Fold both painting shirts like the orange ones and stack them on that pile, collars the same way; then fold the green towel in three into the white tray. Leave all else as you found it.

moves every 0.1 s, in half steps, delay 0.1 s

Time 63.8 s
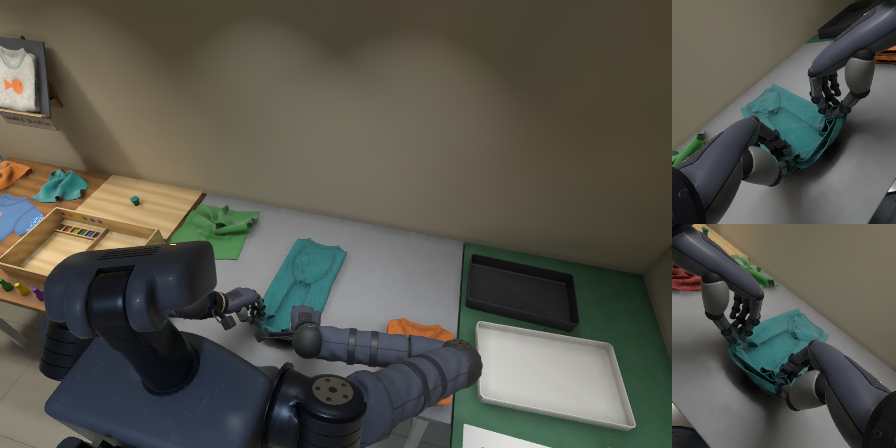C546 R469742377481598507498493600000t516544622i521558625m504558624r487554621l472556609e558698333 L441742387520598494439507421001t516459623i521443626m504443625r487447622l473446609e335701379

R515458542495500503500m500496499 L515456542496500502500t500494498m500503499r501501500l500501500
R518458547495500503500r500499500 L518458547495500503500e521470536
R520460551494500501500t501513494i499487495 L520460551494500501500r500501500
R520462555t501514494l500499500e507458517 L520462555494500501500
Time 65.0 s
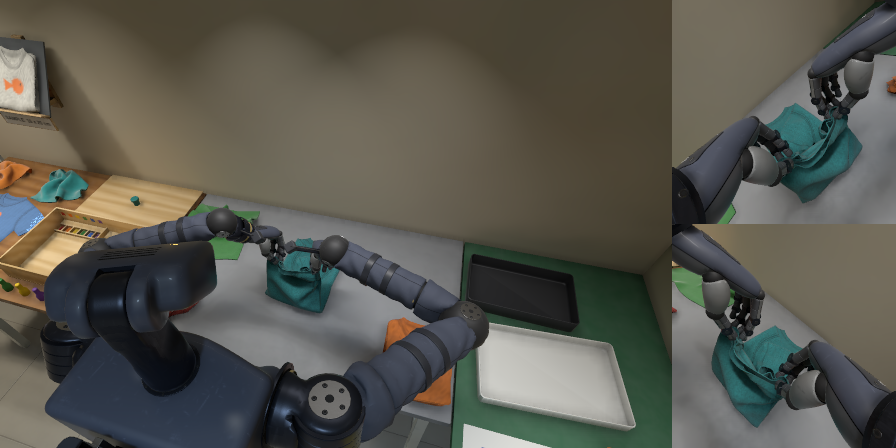C546 R482723414477597493497507600000t517544622i522558626m504557624r487553621l472555609e559678344 L454723424516597480439494421000t516459623i521443625m504445625r487449622l473447609e352688397

R523506560496500500500 L523506560496498502500
R522508559496502502500 L522510559496498502500t501491497i499507498
R520512555496500502500 L520512555496500500500t501489496i500508497m500503499e537494514
R520516551496500502500 L518516551496500500500t501487495i500509497
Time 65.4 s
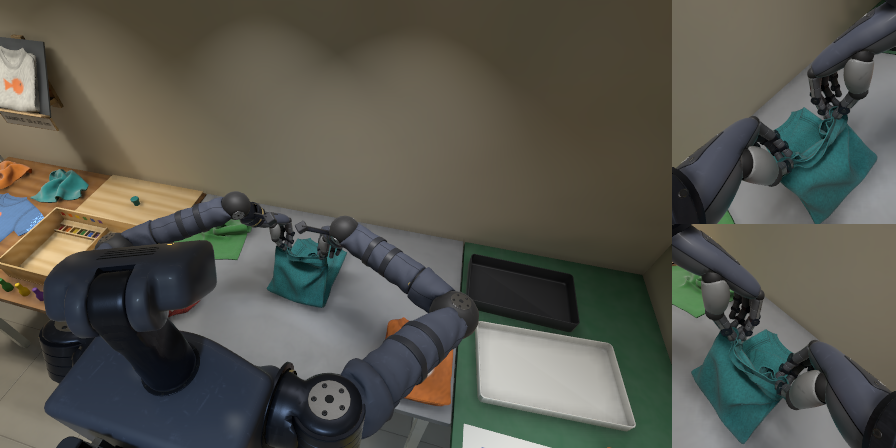C546 R486724427476596489498511599000t517544622i522558626m504557624r487553621l472555609e555677349 L459724437515596476439490421000t516459623i521444625m504445625r487449622l473447609e361688401

R518520547496500500500 L516520548496500502500t501486494i500510496m500504498
R515520542496500500500 L515520542496500502500t501487495l500501500
R513520538 L513520538t501489496i499508497m500503499
R513522534498502501500 L512520535498498501500t500493498i499506498m500502499
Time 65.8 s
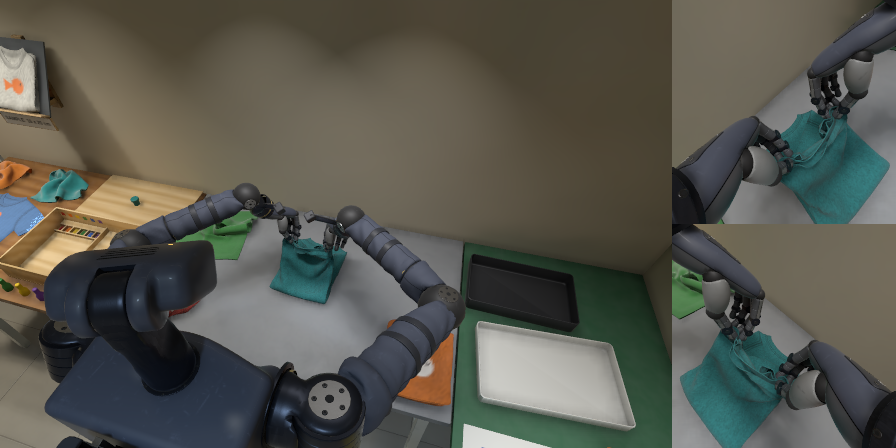C546 R490728437475596485497514599000t517544622i522558626m504557624r487553621l472555609e550679354 L462729447514595472439486422000t516458623i522444625m504445625r487449622l473447609e369687403

R511522530496502502500 L511520530t500494498
R510520527 L510520527498500501500r500501500
R507516521498500501500r500499500 L509518520
R504508512 L504510512
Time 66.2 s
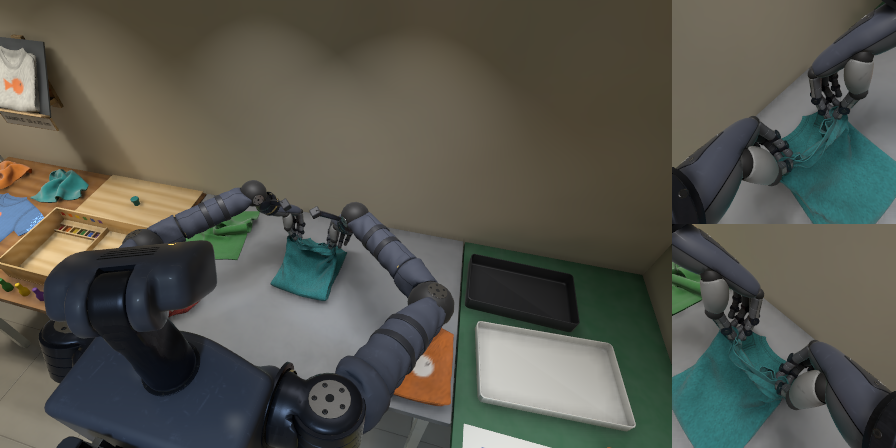C546 R492733444474595483497517599000t517544622i522558626m504557624r487553621l472555609e546681357 L465733454513595471440484422000t515459623i521444625m504445625r487449622l473448609e376688404

L501502502500500500500
hold
L500498500
hold
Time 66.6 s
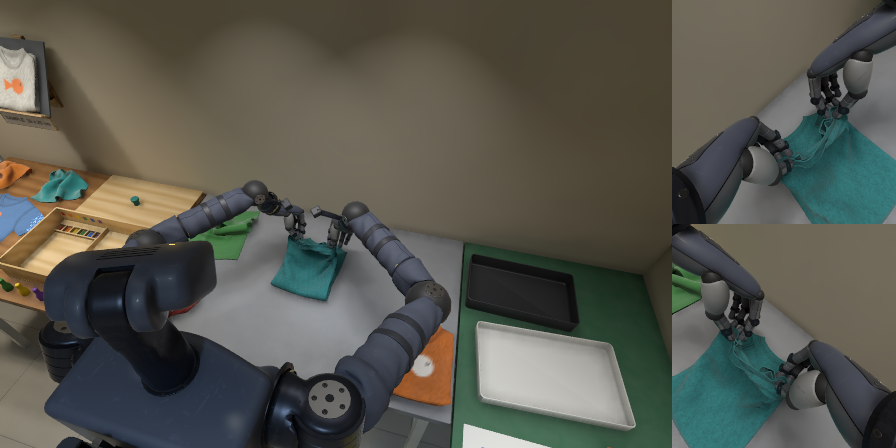C546 R492734445474595483497517599000t517544622i522558626m504557624r487552621l472555609e545681358 L465734454513595471439484422000t515459623i521444625m504445625r487450621l473448609e378689404

hold
R505510509e495494507 L503508510498500501500
R509520520497500499500e482500514 L506520520
R510528528496500500500 L510528527496500500500
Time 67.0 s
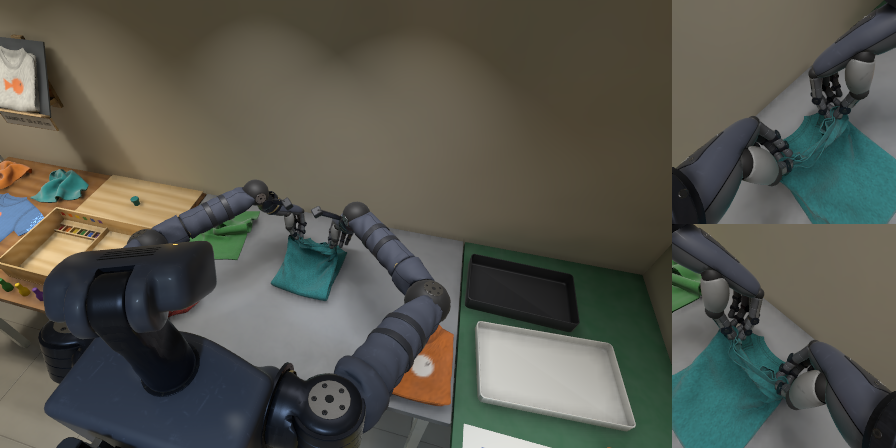C546 R493735446474595483497517598000t517544622i522558626m504557624r487552621l472555609e544681358 L465735456512595470440483422000t515459623i521444625m504445625r487450621l473448609e379689405

R511534530495500503500 L511534533494500501500
R512538532496500502500 L511538533t501493497
R513540529496500500500 L510540531496500502500t501490496i499508497
R511538526496500500500 L508540528496498502500t501488496i499509497m501503499
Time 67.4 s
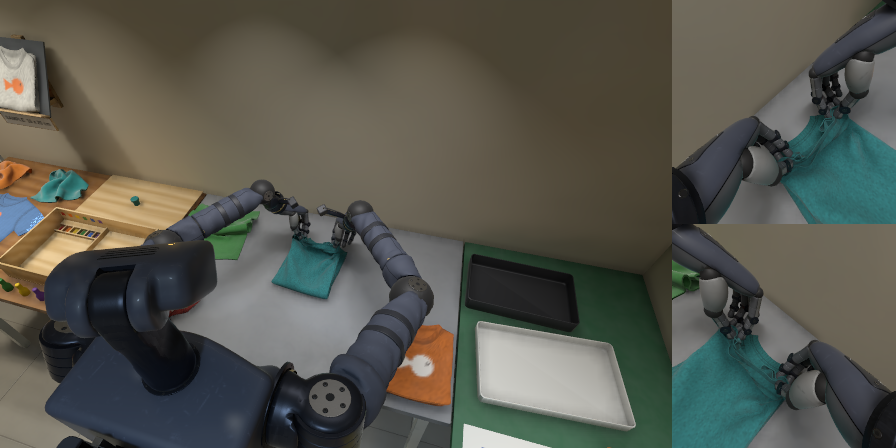C546 R496743453473594479497521598000t517544622i522558626m504557624r487552621l472555609e537684363 L467743463512593466439480423000t515459623i521444625m504445625r487450621l473448609e388689405

R509536522 L507536526498498501500t501486495i499510497m501504499
R507532517498500501500 L504532520498500501500t502484494i499511496m500504498
R505526513498500501500 L503524514498500501500t502482492i499512495m500506497
R504514507 L501514506i499513495l500501500
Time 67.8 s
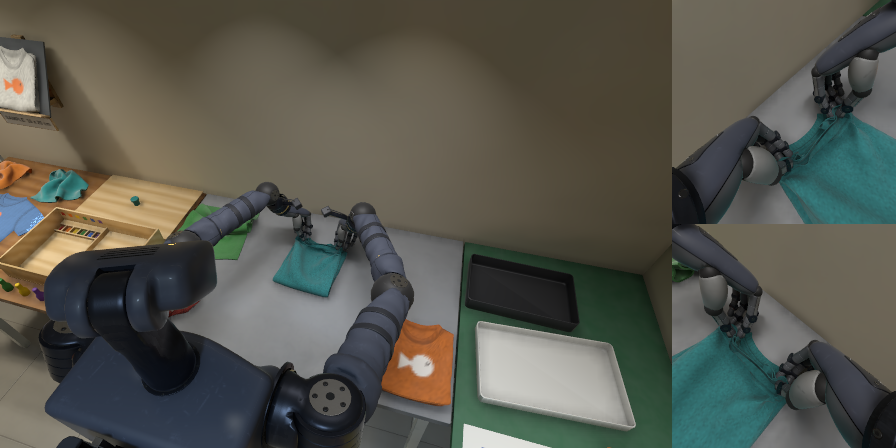C546 R498750457472593476497524597000t517544622i522558626m504557624r487552621l472555609e527687367 L469751468511592463440477423000t515458623i521444626m504445625r487450621l473448609e401689403

L499504503t502485494i500511496m501505498
Lt501491497i500508497m500503499
Lt501493498i500506498m500502499
Lr500501500
hold
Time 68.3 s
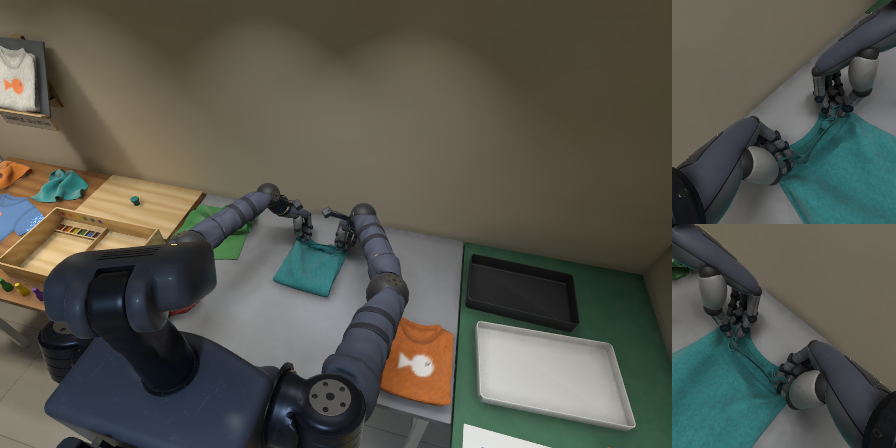C546 R498752458472593476497524597000t517544622i522558626m504557624r487552621l472555609e525687368 L469752468511592464440477423000t515459624i522444626m504445625r487450621l473449609e405688403

Li499507498
Rt500512495i498488496r500501500l500501500 Lt500494498i499506498r500499500l500499500
Rt499502499i499495498m500502500r500507501l500506500 Lt500501499i499500499m500497500r500493501l499493501
Rt498488502i499505500m500509501r500509500l500513500 Lt500512500i500491499m500490500r500485501l499486501
Rt499481502i500510500m500512501r500511500l500511500 Lt500516501i500488500m500487500r500483500l500484500
Rt499481502i500511500r500509500l500508500 Lt500515501i500489500
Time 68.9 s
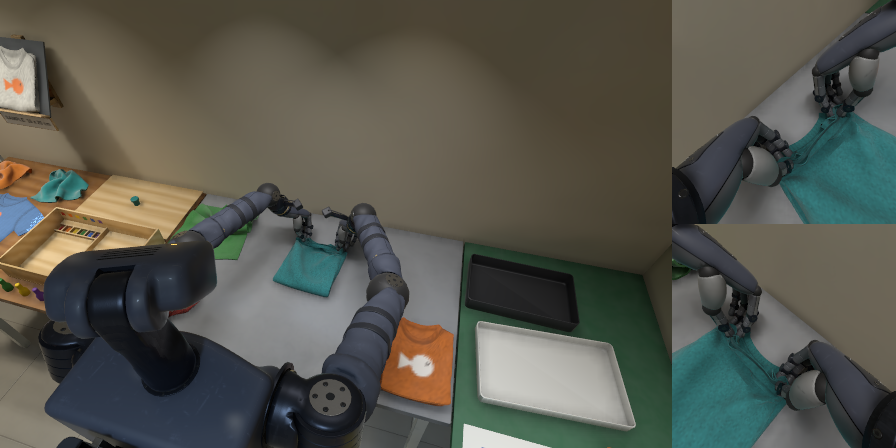C546 R498752458472593476497524597002t516542622i521559625m504560624r487558622l472561610e525687368 L469752468511592464440477423005t515462623i521442625m504441625r487444622l472442610e405688403

Rt500489501i500507500r500509500l501506500 Lt500508500r500493499l501493499
Rt500497500i500502500r500505500 Lt500502500
Ll500498500
hold
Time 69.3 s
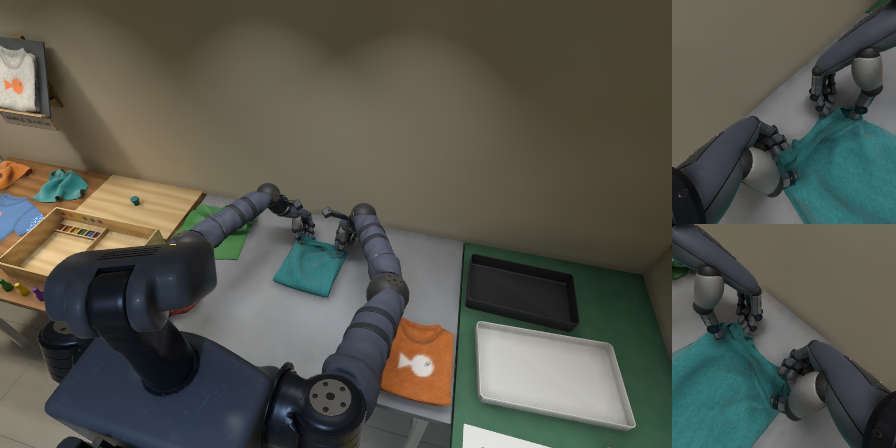C546 R498752458472593476497524597030t515524624i521569626m504569625r487569622l473571610e525687368 L469752468511593464440477423029t515475624i521431625m504431625r487431621l473429609e405688403

hold
R502500504502500499500 L502498504502500499500
R505500509505500497500 L503498510506500499500
R505498513510500497500 L505498513510500497500
R505498513510500497500 L505500513510500497500
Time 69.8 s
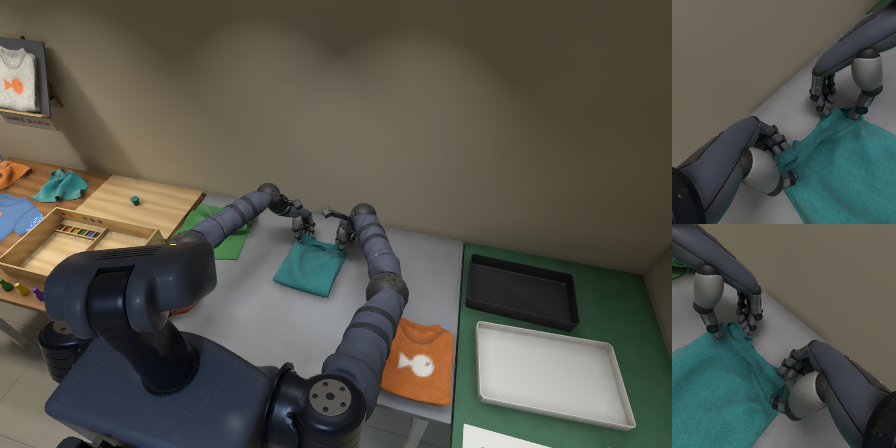C546 R498752459473594478497522597029t515525624i521569626m504569625r487569622l473571610e525687368 L469752470512593466440479423029t515475624i521431625m504431625r487430621l473429609e405688403

R507500512510500497500 L502500512510500497500
R507500512512500498500 L505498513512500496500
R507498512512500498500 L502500512513500495500
R506498511513500495500 L504500512513500495500
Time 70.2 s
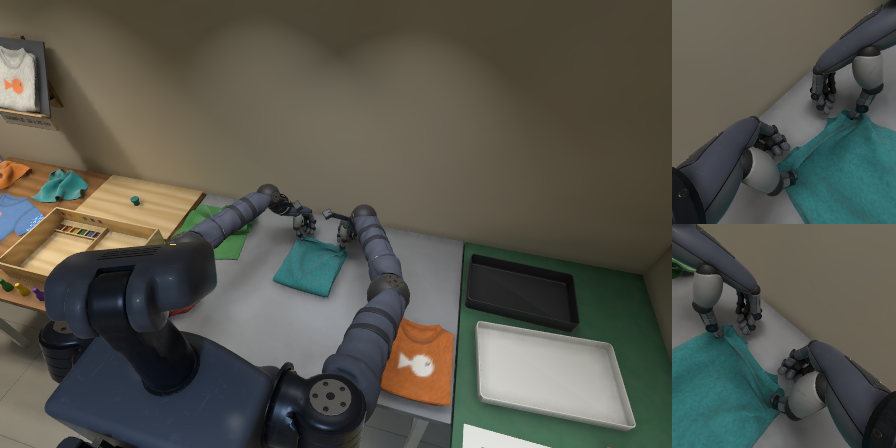C546 R500752462475596486497514599029t515525624i521569626m504569625r487569622l473571610e526688367 L470751473514595473440487421029t515475624i521431625m504431625r487430621l473429609e404689403

R505500509515500494500 L499500512514500497500
R504500507514500497500t500499500i500501500m500501500r500501500l500501500 L501496511514500497500t500501500m500499500
R503498505514500497500 L501496506515500494500
R502492504516502496500t500496500i500504500m500504500r500504500l500504500e524496490 L499496503515500494500t500503500i500497500m500497500r500497500l500497500e462508504
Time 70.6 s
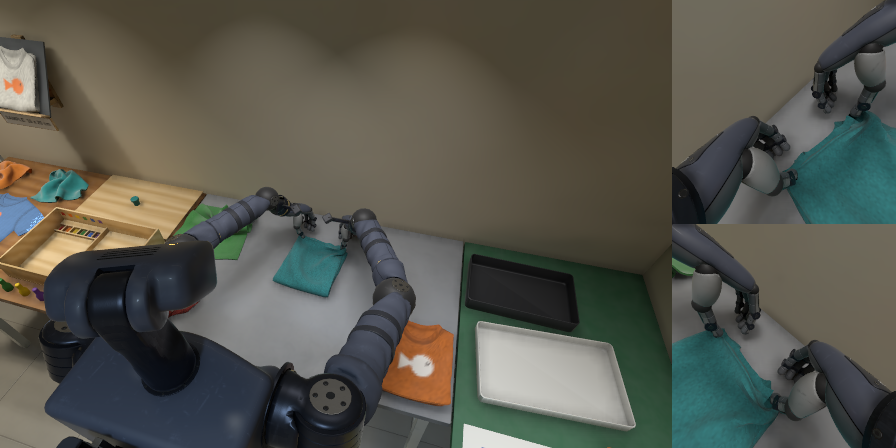C546 R501751465478597496497504600029t515525624i521569626m504569625r487569622l473571610e529689365 L470751476516597484439497421029t515475624i521431625m504431625r487430621l473429609e400692403

R501480502514500497500t500495500i500504500m500504500r500505500l500505500 L495486503513500495500
R500464500513500495500 L494468501512500496500t500504500i500496500m500496500r500496500l500496500
R499454498513500495500t500494500i500506500m500506500r500506500l500506500 L491458500512500496500l500497500
R499452498512500496500t500497500i500504500m500504500r500503500l500503500 L488450502513500495500t500504500i500497500m500497500r500497500l500497500
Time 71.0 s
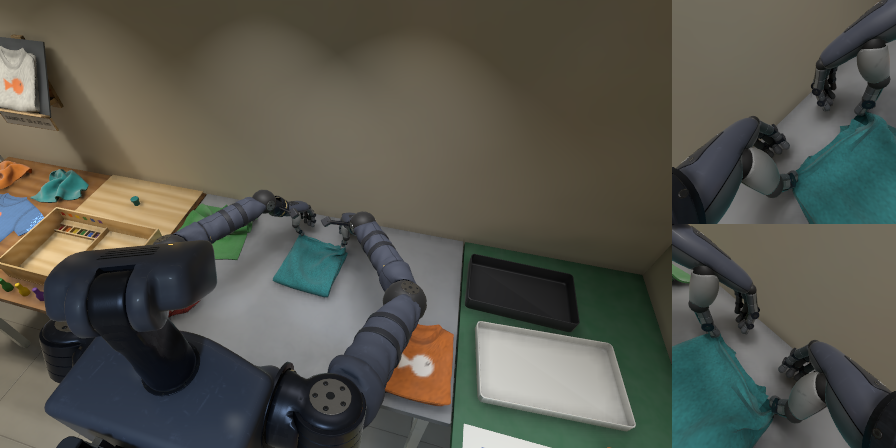C546 R501747466481598507498493600038t515520624i521573626m504573625r487574622l473576610e535687363 L470748477520598494439507421035t515478624i521428625m504428625r487427621l473426609e391692403

R499462498507504496500t500492500i500508500m500508500r500507500l500507500 L484454504511502499500
R497474499503510496500t500497500i500503500m500503500r500503500l500503500 L480462501507504501500i500498500l500498500
R495484496498516496500t500491500i500508500m500508500r500508500l500508499 L476468497506506503500
R491488491495520496500t500497500i500503500m500503500r500503500l500503500 L469470492503508505500m500499500r500499500
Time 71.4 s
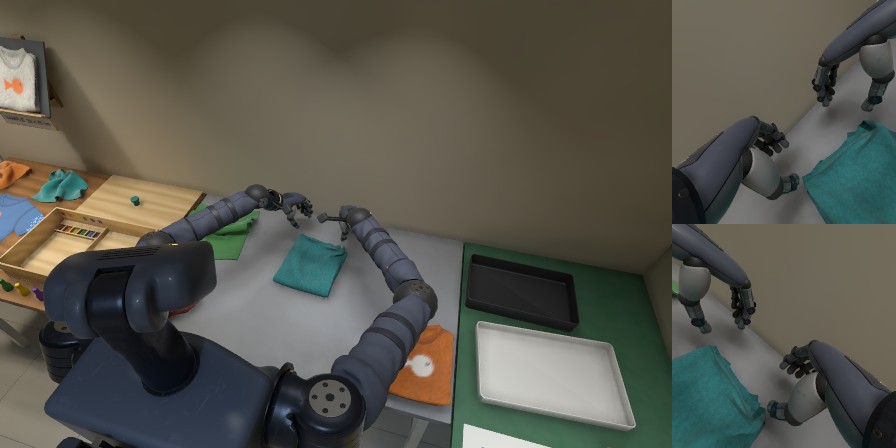C546 R501739466484598514501486599052t515514624i521581626m504581625r487581622l472583610e539684361 L467738478521598502438514423042t515482624i521425625m504425625r487424621l473423609e383690404

R487488489493522495500t500491500i500508500m500508500r500509500l500508499 L460470485501508506500
R485490485493522495500t500497500i500503500m500503500r500503500l500502500 L454470481503508505500t500501500i500499500l500499500
R483492482493520495500t500491500i500508500m500508500r500509500l500507498e492486511 L447474476503508505500
R482492478493520495500t500496500i500503500m500503500r500503500l500502499 L442478472501508506500t500501500m500499500r500499500
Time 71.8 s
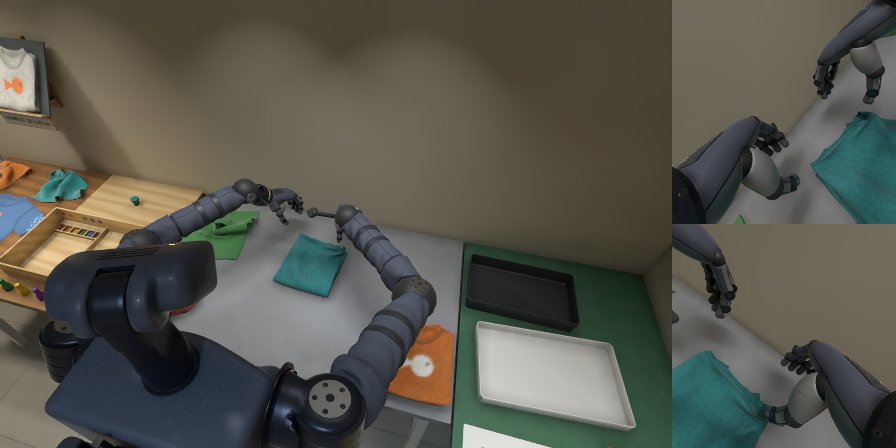C546 R499736463490599511517490598066t515506624i521588626m504588625r487588622l472591609e538683362 L458731475517599504433514427043t515482624i521424625m504424625r487424621l473422609e372688404

R478492475494520497500t500492500i500508500m500508500r500508500l500507497 L439478466501508506500
R475496475494518497500t500496500i500504500m500504500r500503500l500503499 L437480466501506506500t500501500
R477496474494518497500t500493500i500507500m500508500r500507500l500506498 L436482464500506504500
R477496474494516497500t500496500m500504500 L436484464500506504500i500499500l500499500e433482476
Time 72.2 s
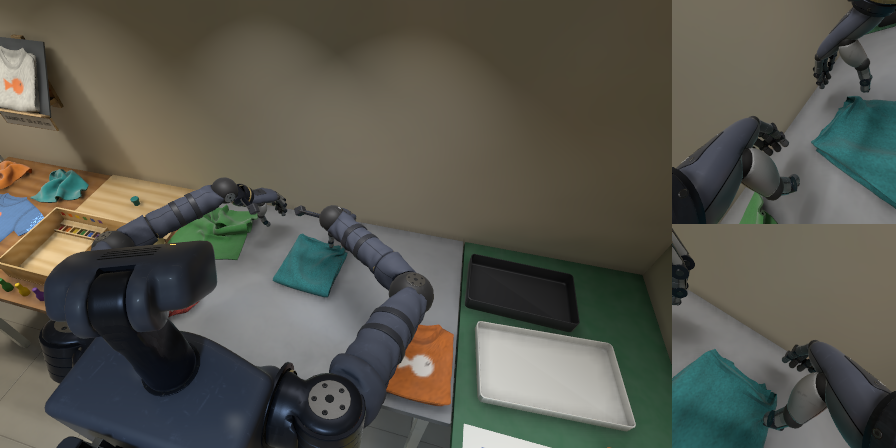C546 R495735458494600508531494595081t515499624i521595626m504595626r487595622l472597606e536681364 L445727468512599505429512431044t515483624i521423625m504423625r487423621l473421609e358686401

R477498474494516497500t500494500i500506500m500506500r500507500l500504498 L436486464500506504500
R477498474494514497500m500504500l500504498 L436488464500506504500m500499500r500499500
R480498475494514497500t500496499i500504499m500505500r500505500l500505497 L438492465500506504500
R481498476494512497500t500496499i500504499m500505500r500504500l500504498 L442492467500506504500
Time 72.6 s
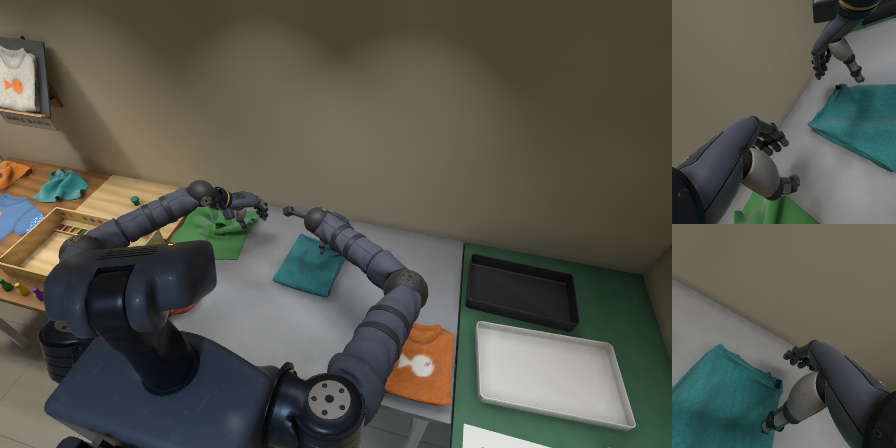C546 R490734452498600504542497591095t515492624i521602625m504601626r487603622l472600604e534681365 L430724460509599505426510434045t515483624i521423625m504423625r487423621l473420609e343682394

R480500479495510498500 L448492471
R483500482496510497500 L455494474501504502500
R492500489 L474498484
L493498495
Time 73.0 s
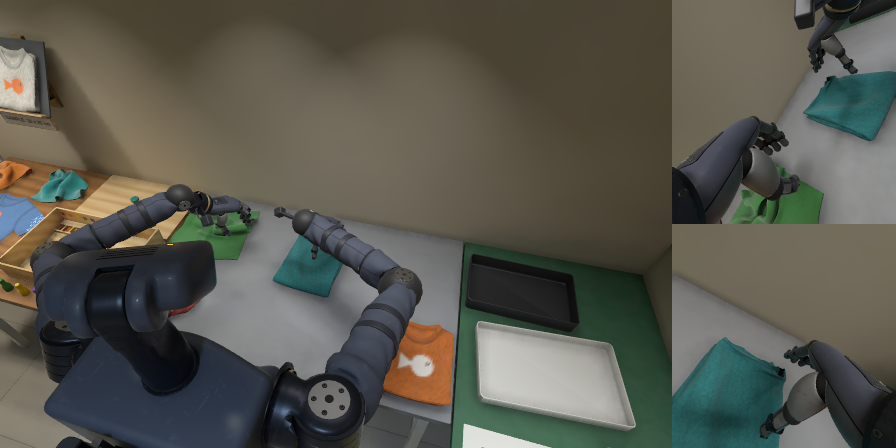C546 R486734447500600501550499586096t515488623i521604625m503606626r487607622l472604603e531681367 L418722453507600506423509437046t515483624i521423625m503422625r487422621l473420609e333680387

hold
hold
hold
hold
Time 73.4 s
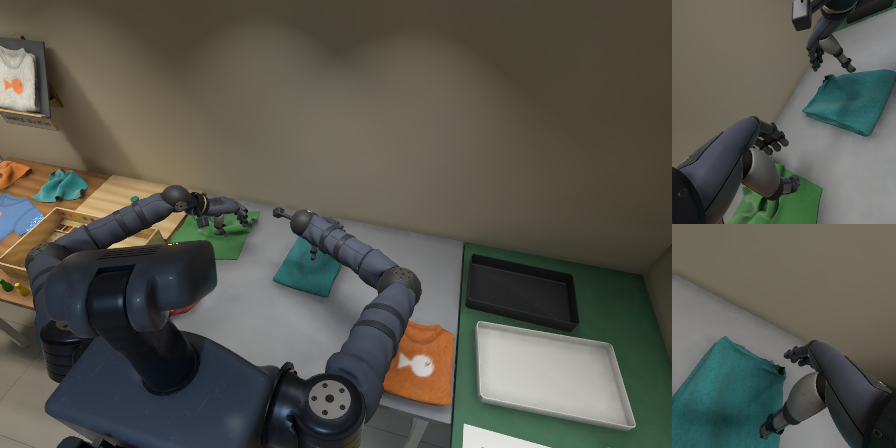C546 R486734446500600501551499586096t515488623i521604625m503606626r487607622l472604602e531681367 L418722452507600506423509437046t515483624i521423625m503422625r487422621l473420609e332680386

R499500498
R499500498
hold
hold
R492504497500508500500
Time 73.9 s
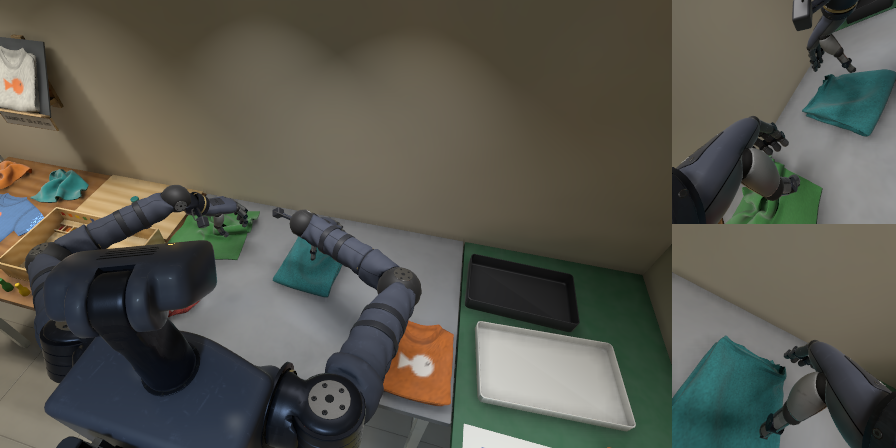C546 R486734446500600501551499586096t515488623i521604625m503606626r487607622l472604602e531681367 L418722452507600506423509437046t515483624i521423625m503422625r487422621l473420609e332680386

R486510494500516500500e481500510
R481514494500520500500
R481514494500524500500
R478518493498528501500
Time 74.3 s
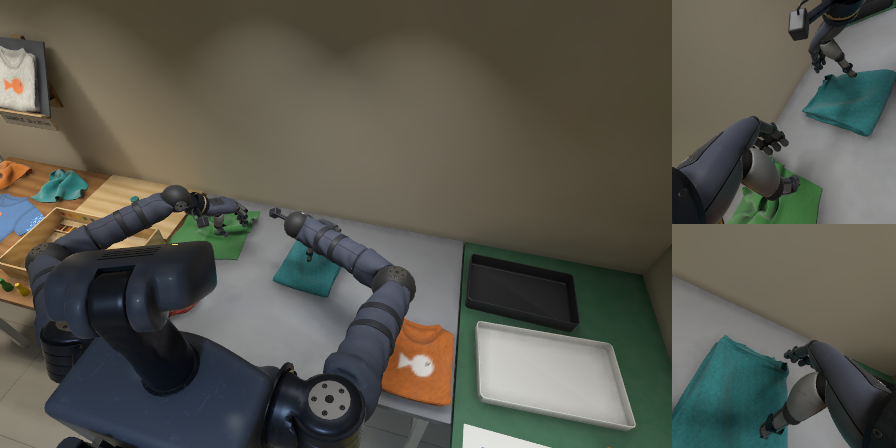C546 R483736445500600501559499581096t515488623i521604625m503606626r487607622l472604602e527682369 L417722452507600506423509437046t515483624i521423625m503422625r487422621l473420609e332680387

R478522493500530500500
R481524494500532500500
R483526493500532500500
R486526496500534500500
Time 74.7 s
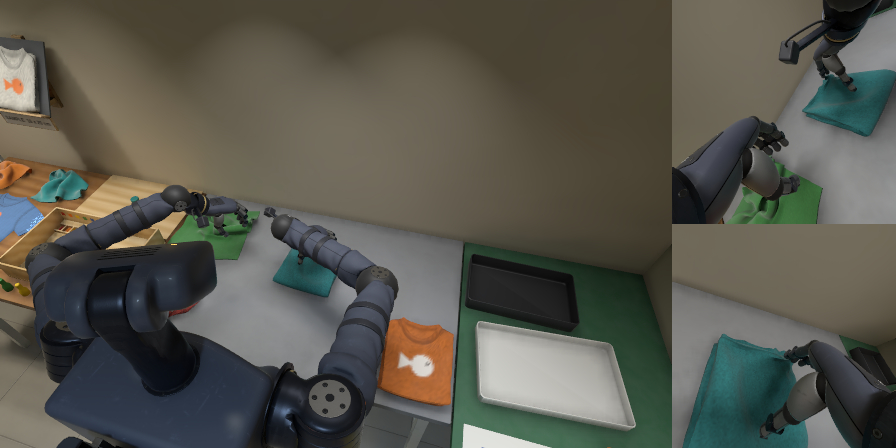C546 R479741444500600500576500565096t515488623i521604625m503606626r487607622l472604602e518685371 L417722452507600506423509437046t515483624i521423625m503422625r487422621l473420609e332680387

R491528496500532500500
R495528498500522500500
R499526498500512500500
R502526499500506500500
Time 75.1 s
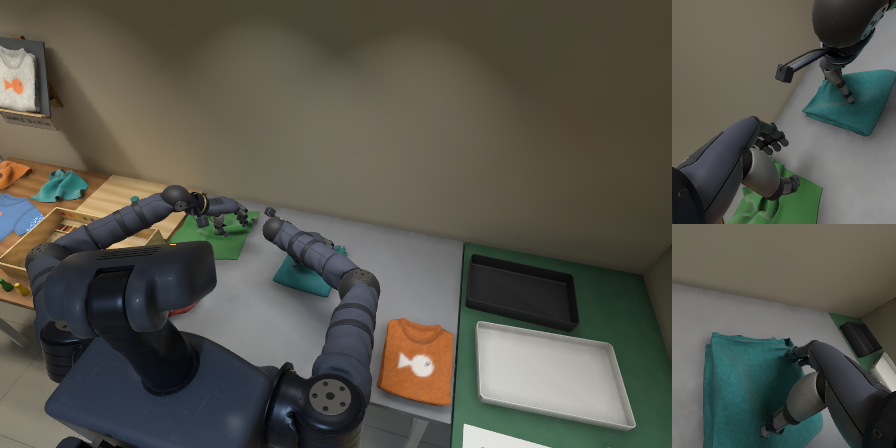C546 R476747443500600500588500547096t515488623i521604625m503606626r487607622l472604602e509689372 L417722452507600506423509437046t515483624i521423625m503422625r487422621l473420609e332680387

R500526500
R500522500e494502501
R500518500
hold
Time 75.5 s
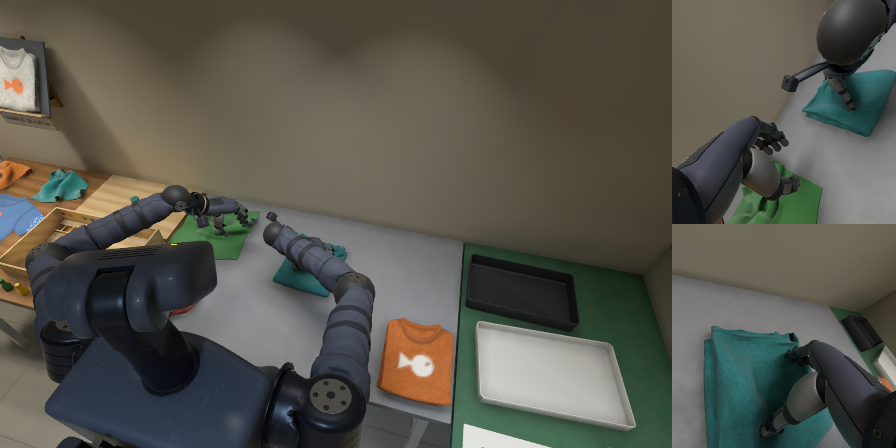C546 R476753443500600500590500545096t515488623i521604625m503606626r487607622l472604602e507691372 L418722452507600506423509437046t515483624i521423625m503422625r487422621l473420609e332680387

R500504500
Rm501500499
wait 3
R502502499
hold
Rm500500501
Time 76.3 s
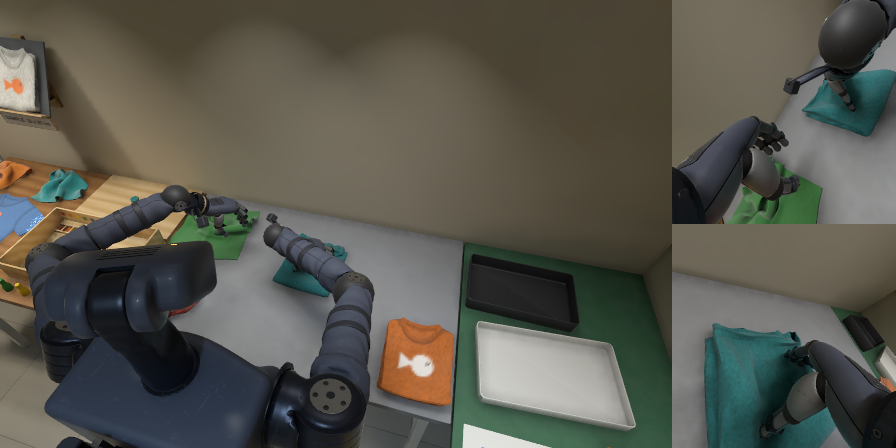C546 R476754443500600500590500545096t515488623i521604625m504606625r487607622l472604602e507691372 L417722452507600506423509437046t515483624i521423625m503422625r487422621l473420609e332680387

hold
Rm499500501
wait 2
R502502499501500497500
R502504499
R500506500501500497500
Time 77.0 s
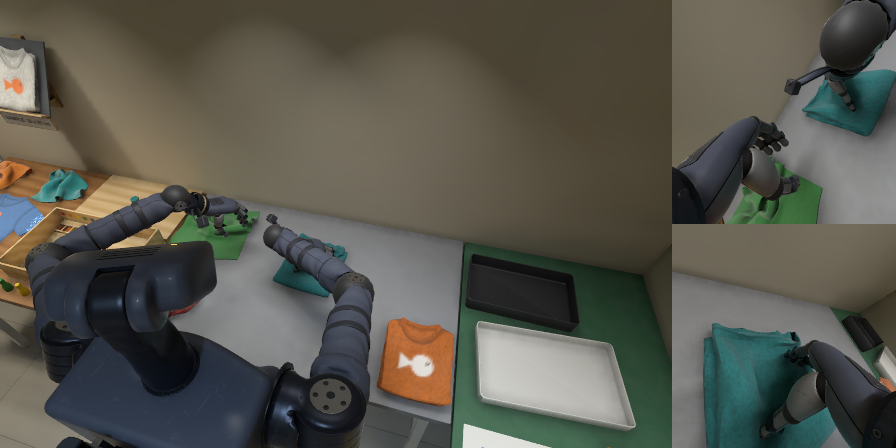C546 R477754443501600501589499545096t515487623i521604625m504606626r487607622l472604602e506692372 L417722452507600506423509437046t515483624i521423625m503422625r487422621l473420609e332680387

R500506500
hold
Rm500499499
Ri500502499
Rt501501500i500503499
hold
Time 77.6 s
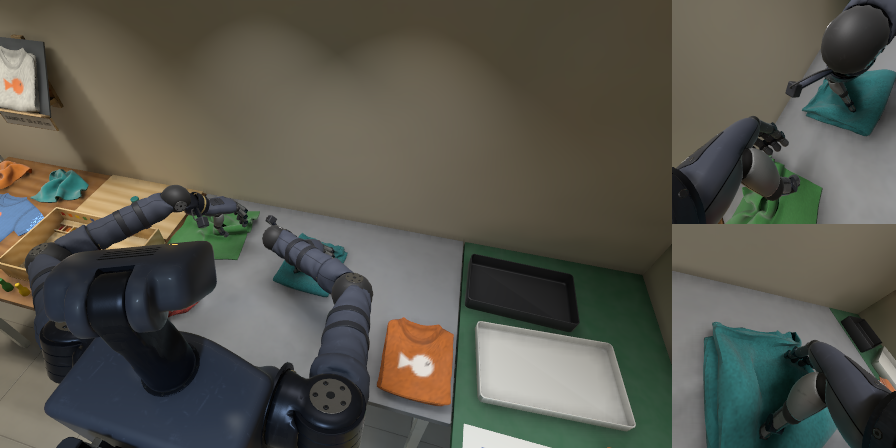C546 R477755443502600501589498545096t515487623i521604625m504606625r487607622l472604602e506692372 L417722452507600506423509437046t515483624i521423625m503422625r487422621l473420609e332680387

R501502497500494500500m500500501
R499502494500486500500i500502499
R499502494500482500500m500500501
R500502491500480500500i500499500
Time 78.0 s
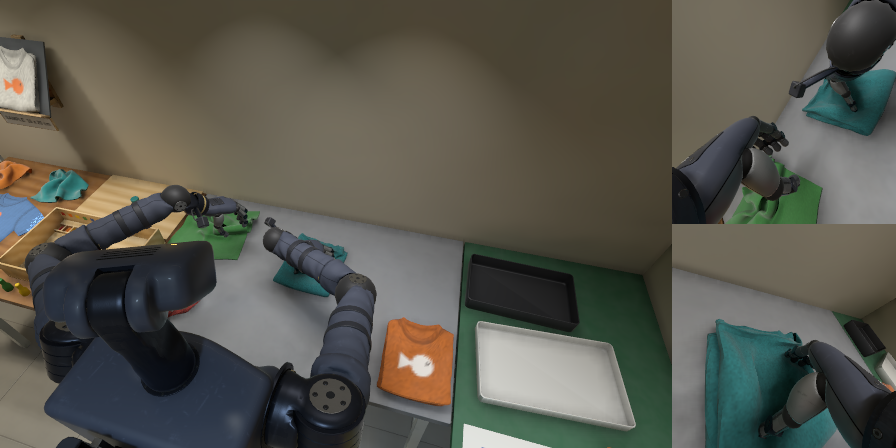C546 R476755442502600501586497550096t516488623i521606624m504606625r487607622l472604602e508692371 L417722452507600506423509437046t515483624i521423625m503422625r487422621l473420609e332680387

R499502489500476500500t498501500
R497502490500472500500
R499502489498472501500i500504499
R499502489499472503500
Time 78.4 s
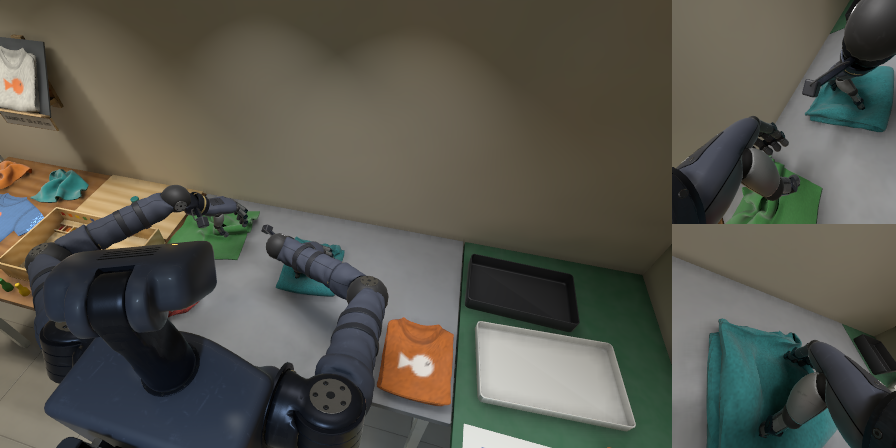C546 R476755440502600502576497565096t516489623i521602625m504607626r487607622l472604602e514692370 L417722452507600506423509437046t515483624i521423625m503422625r487422621l473420609e332680387

R499502489501470502500i500505498
R498502488500470500500t499501500e534492491
R496502488500470500500i500504499m501499500
R497500490498472501500t499503500
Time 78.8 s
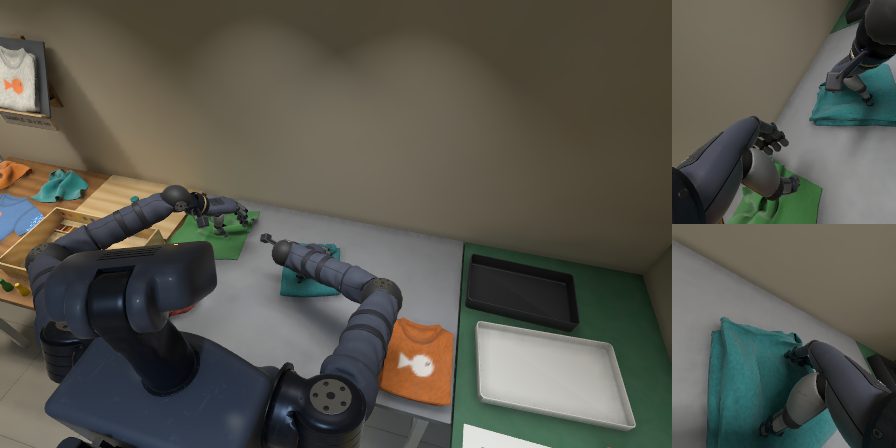C546 R476755438502600502560497580096t515489623i521605625m504607626r487607622l472604602e522691368 L418722452507600506423509437046t515483624i521423625m503422625r487422621l473420609e332680387

R498500492498476501500i501502499
R500502491500478500500i500499500
R498502492500480500500i500498501m500499500
R499500494500484500500
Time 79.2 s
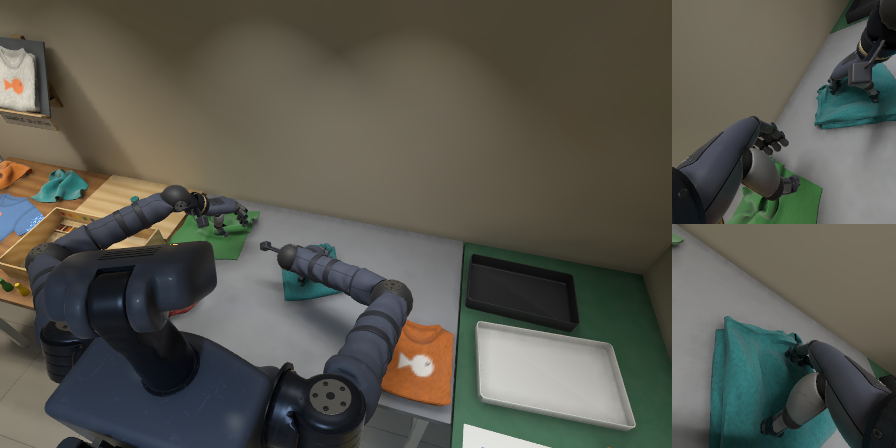C546 R476755436501600502545497589096t515492623i521607623m504607625r487607622l472604602e527690366 L417722452507600506423509437046t515483624i521423625m503422625r487422621l473420609e332680387

hold
hold
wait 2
Rt500501501
hold
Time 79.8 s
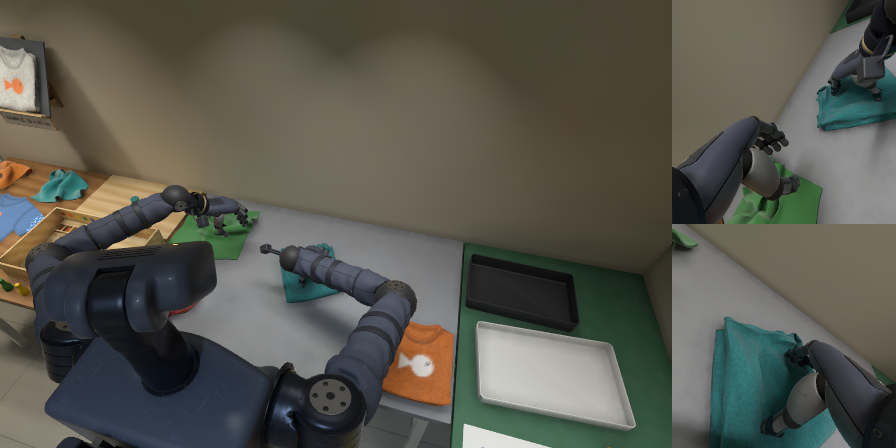C546 R475755436501600502540497592096t515492623i521606624m504606625r487607622l472604602e529690365 L417722452507600506423509437046t515483624i521423625m503422625r487422621l473420609e332680387

hold
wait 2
Rt500500499
hold
hold
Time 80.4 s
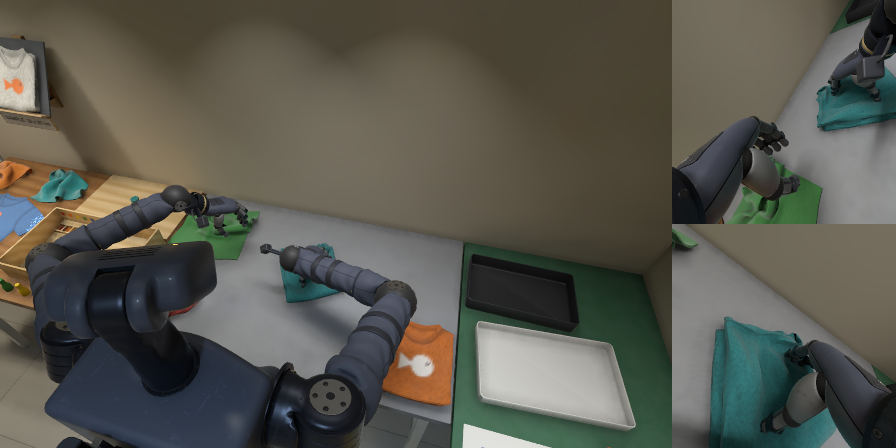C546 R475755436501600502540498592096t516493624i521606624m504606625r487607622l472604602e529690365 L417722452507600506423509437046t515483624i521423625m503422625r487422621l473420609e332680387

hold
Rt500501501
Rm499499500
hold
Rt499500500
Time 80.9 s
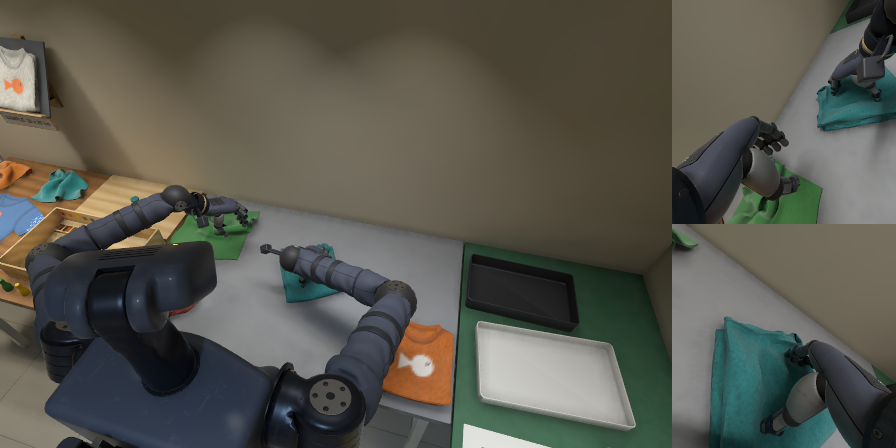C546 R475755436501600502540497592096t516492624i521606624m504606625r487607622l472604602e529690365 L417722452507600506423509437046t515483624i521423625m503422625r487422621l473420609e332680387

Rt500500499m500499500
hold
hold
Rt500501501
hold
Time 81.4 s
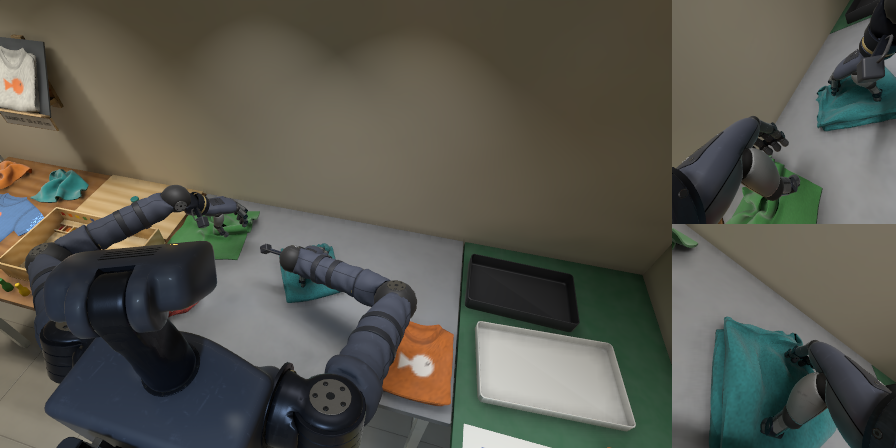C546 R475755436501600502540497592096t516492622i521606624m504606625r487607622l472604602e529690365 L417722452507600506423509437046t515483624i521423625m503422625r487422621l473420609e332680387

Rm501499500
Rt500501500
R501502497500498500500t500500499
R500502496500492500500
R499502494500486500500t500499500
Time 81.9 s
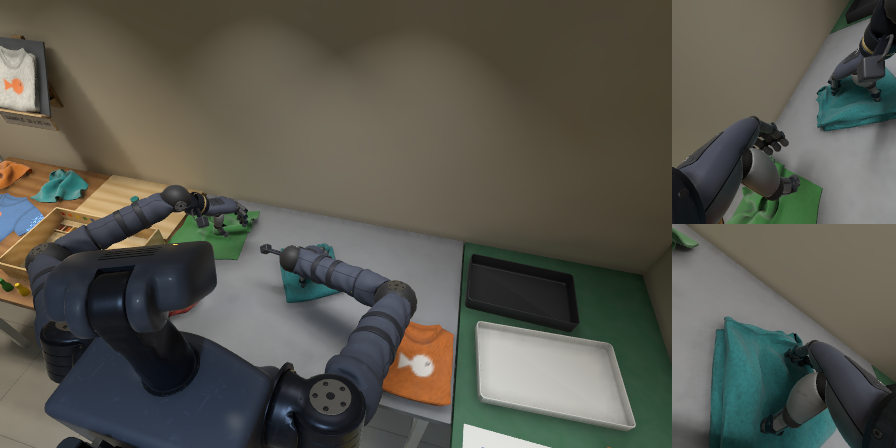C546 R475755436501600502540498592096t516493623i521606624m504606625r487607622l472604602e529690365 L417722452507600506423509437046t515483624i521423625m503422625r487422621l473420609e332680387

R500500491500484500500t499500501
R499500489500484500500m500500501e517490493
R499502489500482500500
R499502489501480502500t499500500
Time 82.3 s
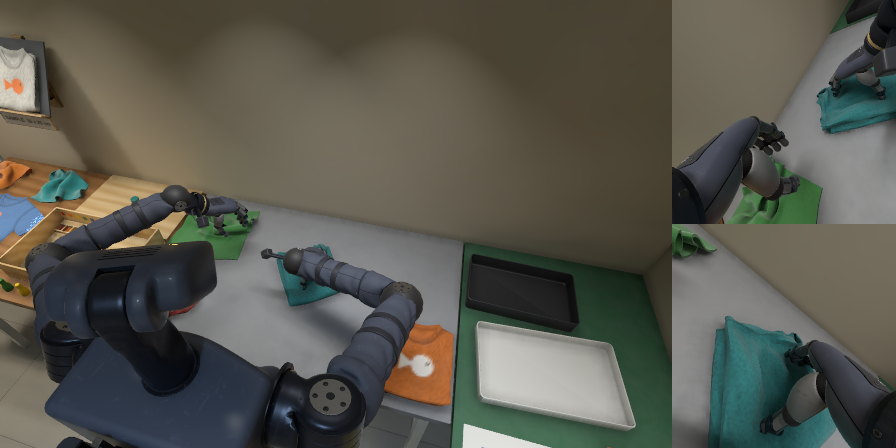C546 R475755434501600502529497596096t516492624i521606624m504606625r487607622l472604602e533689363 L418722452507600506423509437046t515483624i521423625m503422625r487422621l473420609e332680386

R498502488501480502500
R498502488500480500500
R500502487500478500500m500499500
R500502487498476501500
